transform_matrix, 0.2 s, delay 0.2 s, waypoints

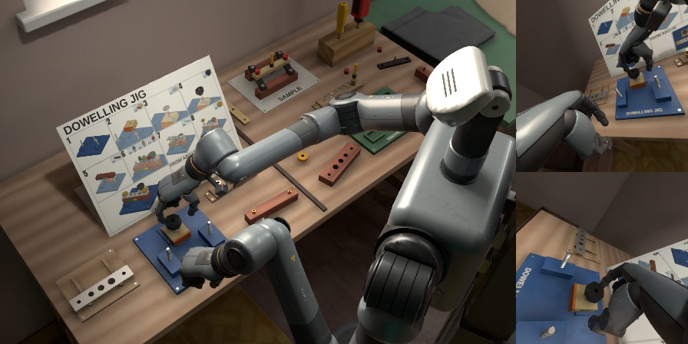R 612 95 67, 0 -1 -100, 78 62 0, 31, tips 17 17 124, 27 84 125, 6 44 75, -13 40 66. L 441 250 125, 0 -1 -100, -99 -15 0, 9, tips 17 -29 123, 25 -64 125, 6 -44 75, -13 -41 66. Base. Camera 57 770 1226, 29 -58 -76, -89 -46 1
right matrix: -0.624 0.781 0.004 0.612 0.781 0.624 -0.006 0.095 -0.007 -0.001 -1.000 0.067; gripper: 0.031; thumb: 0.017 0.017 0.124; index: 0.027 0.084 0.125; middle: 0.006 0.044 0.075; ring: -0.013 0.040 0.066
left matrix: 0.147 -0.989 0.000 0.441 -0.989 -0.147 -0.008 0.250 0.008 0.002 -1.000 0.125; gripper: 0.009; thumb: 0.017 -0.029 0.123; index: 0.025 -0.064 0.125; middle: 0.006 -0.044 0.075; ring: -0.013 -0.041 0.066
base: 0.000 0.000 0.000

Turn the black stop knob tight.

right matrix: -0.593 0.805 0.000 0.569 0.805 0.593 -0.004 0.081 -0.003 -0.002 -1.000 0.066; gripper: 0.024; thumb: 0.018 0.017 0.124; index: 0.026 0.071 0.124; ring: -0.013 0.041 0.066
left matrix: 0.147 -0.989 0.001 0.440 -0.989 -0.147 -0.006 0.249 0.006 0.000 -1.000 0.126; thumb: 0.017 -0.029 0.124; ring: -0.013 -0.040 0.066
base: 0.000 0.000 -0.003
